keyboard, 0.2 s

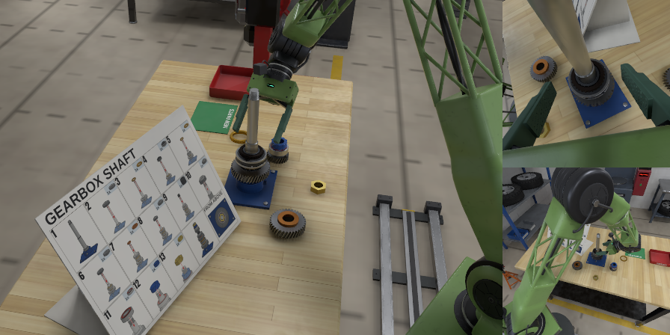R 43 746 1144, -32 64 -70, -91 0 42, 94. Base. Camera 1772, 2 60 80, 100 -4 0

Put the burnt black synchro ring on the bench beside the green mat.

> a9 f17 s19
